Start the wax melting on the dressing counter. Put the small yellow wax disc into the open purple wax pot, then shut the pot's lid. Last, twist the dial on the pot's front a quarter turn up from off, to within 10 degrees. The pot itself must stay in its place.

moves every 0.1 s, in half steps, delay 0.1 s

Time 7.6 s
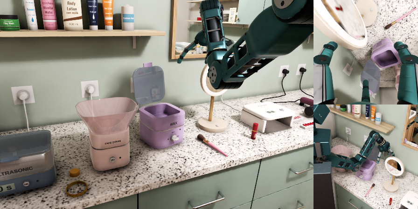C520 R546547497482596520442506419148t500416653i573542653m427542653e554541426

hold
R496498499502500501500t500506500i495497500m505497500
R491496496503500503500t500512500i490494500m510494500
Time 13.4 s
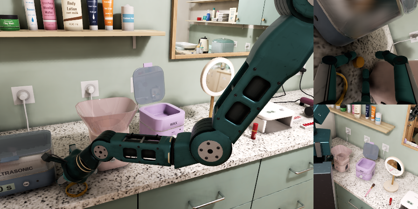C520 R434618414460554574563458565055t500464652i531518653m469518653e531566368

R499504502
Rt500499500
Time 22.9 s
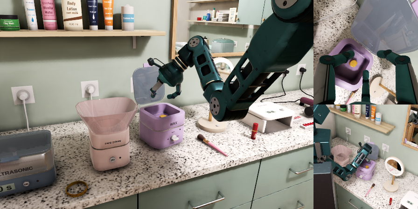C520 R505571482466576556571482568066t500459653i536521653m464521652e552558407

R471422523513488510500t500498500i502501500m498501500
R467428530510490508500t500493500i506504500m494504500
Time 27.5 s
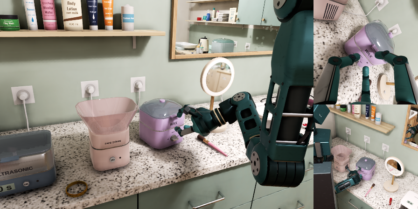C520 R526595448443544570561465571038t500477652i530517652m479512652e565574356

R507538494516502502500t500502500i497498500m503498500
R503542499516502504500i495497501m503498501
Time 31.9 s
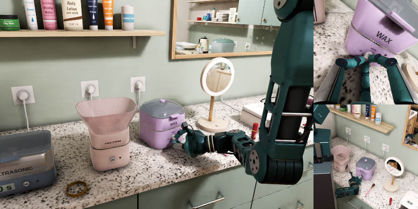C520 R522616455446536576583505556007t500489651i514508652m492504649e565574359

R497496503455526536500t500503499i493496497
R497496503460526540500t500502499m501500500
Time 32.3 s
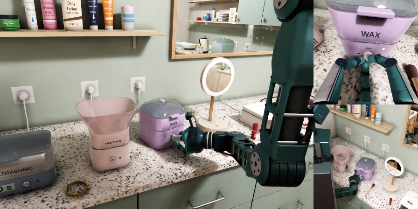C520 R522615455448545573584543533006t500489651i513508652m493504649e565574357

R497498501475524542500t500502499i494496497m501500500
R499500502480522539500
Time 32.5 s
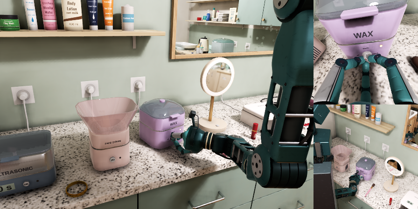C520 R521615455449545573579558520006t500490650i513508652m493504649e565574355

R499500502483520536500i493496496m501499499
R499500502485516531500t500502499i491495496m502499499
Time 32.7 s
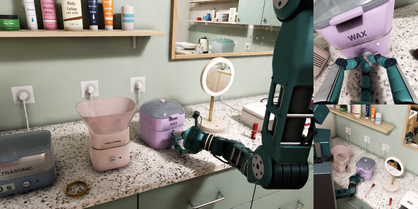C520 R521615455448543574571570510006t500490650i513508652m493504649e565574355

R501500503488512525500t500504498i491495495m503498498
R501500503491508516500t500501500i493496497m500500499
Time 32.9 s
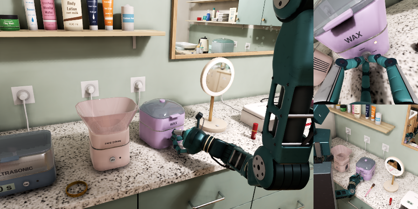C520 R521614455447541574564577503006t500490650i513508652m493504649e565574354

Rt500502499i492496496m501499499
Rt500503499i491495495m502499499
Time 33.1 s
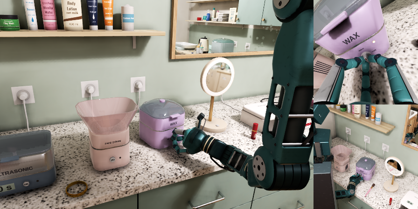C520 R521614455447540574560580499006t500490650i513508652m493504649e566574354

Rt500504498i490494494m504498498
Ri490494495
Rt500499500i494496497m499500500
Rt500493501i501500499m493504502
Rt500488503i505503501m488507504
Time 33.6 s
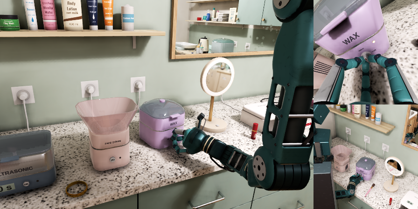C520 R521614455447540574560580499006t500490650i513508652m493504649e566574354

R499500502t500488503i506504501
Rt500487503
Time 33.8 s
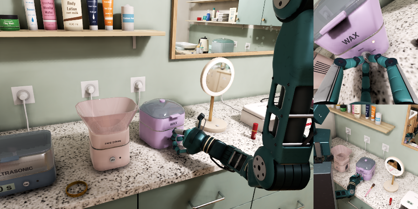C520 R521615455447541575560580499013t500487650i515508652m488507650e566574354

Rt500489503
Rt500498500
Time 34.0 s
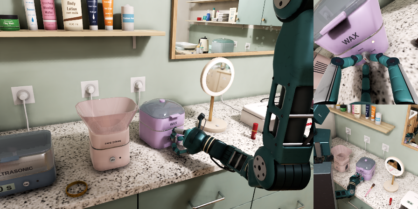C520 R521614455447540575560580499026t500478652i519511653m482510652e566574354

Rt500501500
Rt500502500
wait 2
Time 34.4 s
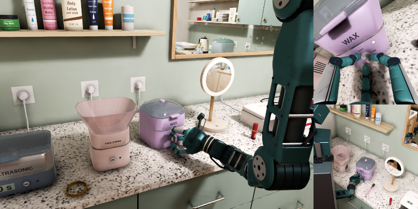C520 R521614455447540575560580499028t500477653i520511653m481511652e566574354

R501498498
R504496495
R506494491
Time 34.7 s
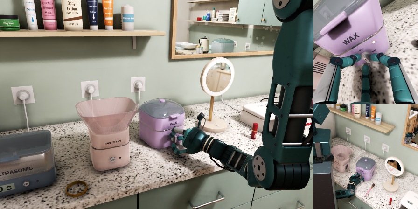C520 R521614455447541575560580499028t500478653i520511653m481511652e566574354

R511488483501500498500
R517480474500500496500t500498500i502501500m498501500
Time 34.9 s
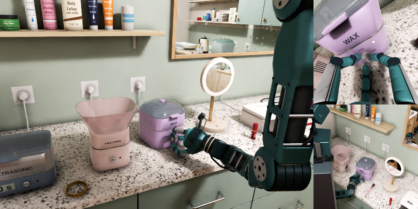C520 R522614454447541575560580499028t500478653i520511653m481511652e566573353

R524468467497500490500t500492500i507504500m493504500
R526456461495498485500t500487500i511506500m488507500
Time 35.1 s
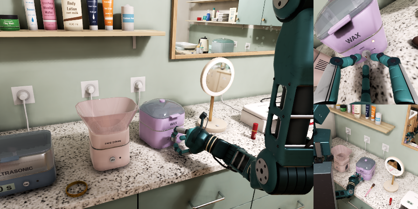C520 R524612452448541574561579499029t500477653i520512653m481511652e565573349

R527446459494496476500t500483500i514508500m485509500
R527440459494496472500t500483500i516509500m484509500
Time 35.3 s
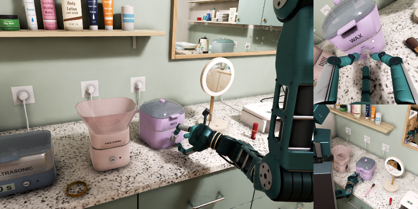C520 R526608447450545573565576498041t500470653i525515653m475514652e565572343

R526442463492496471500t500482500i516509500m484509500
R522450468493498475500t500482500i517510500m484509500
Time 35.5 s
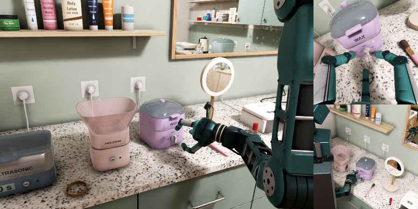C520 R529602443453552572573568498063t500459653i534520653m466520653e563571337

R515464478494498483500t500482500i516510500m483510500
R510476487496498488500t500482499i516509499m483510499
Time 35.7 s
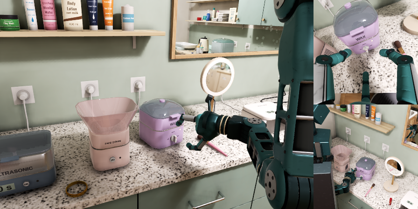C520 R532596439458558570579561496085t500448653i544525653m457525653e562570333

R505488493t500482499i516509499m484510499
Rt500484500i516509499m484509500
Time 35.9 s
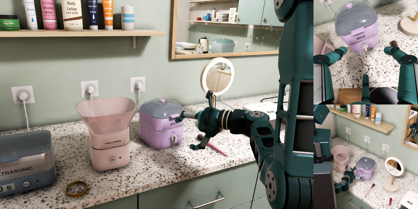C520 R533594438461561568582557496108t500437653i554531653m446531653e561569332

Rt500485500i515508500m486508500
hold
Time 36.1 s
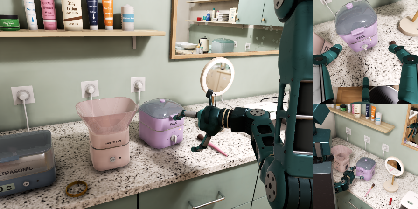C520 R534593437461562568582557496132t500425652i564537653m436537652e561569332

Rt500495500
hold
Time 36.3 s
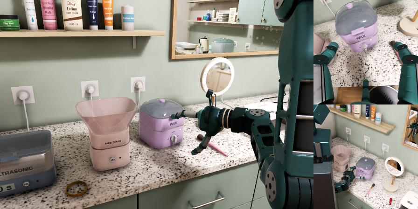C520 R533593437461562568582557496148t500417653i572542653m428542652e561569332

hold
hold
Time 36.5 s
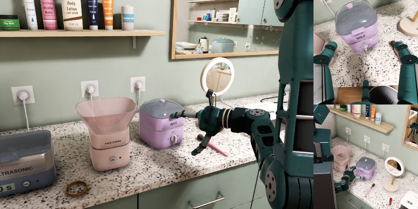C520 R533593437461562568582557496148t500415653i573542653m427542652e561569332

hold
hold
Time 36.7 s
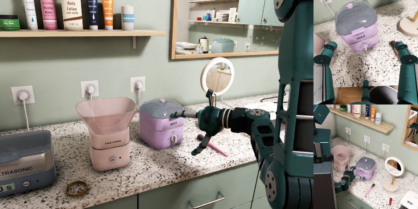C520 R533593437461562568582557496148t500415653i573542653m427542652e561569332

hold
hold
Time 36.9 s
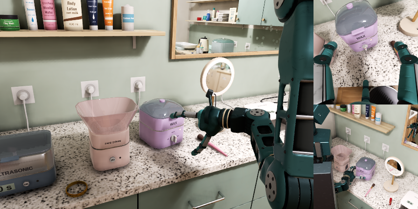C520 R533593437461562568582557496148t500415653i573542653m427542652e561569332

hold
hold
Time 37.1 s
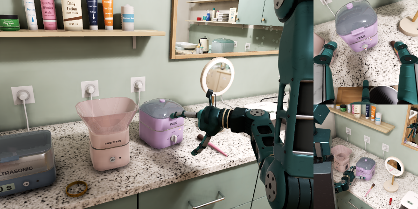C520 R533593437461562568582557496148t500415653i573542653m427542652e561569332

done
